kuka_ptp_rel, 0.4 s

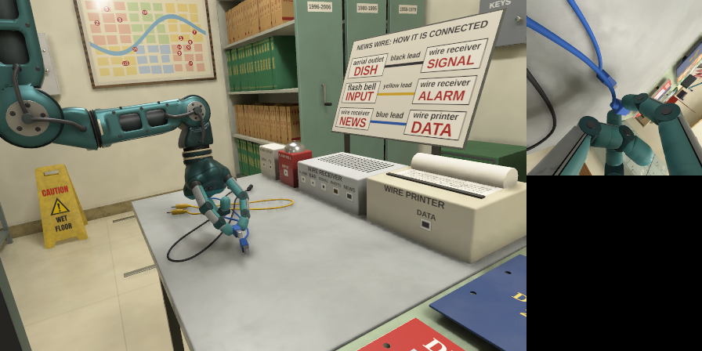R joints -5 -10 102 -9 -94 86, 327 -109 48, 8 -75 -65, 12 -64 75, 21, tips 0 29 105, 17 10 154, -7 4 152. Torso joints 785. Base. Camera 141 -635 298, 43 86 -27, 88 -47 -8

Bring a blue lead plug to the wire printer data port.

PTP_REL {A1 0.22, A2 2.28, A3 -2.88, A4 -15.33, A5 1.32, A6 -19.00}
GRIP(6.8)
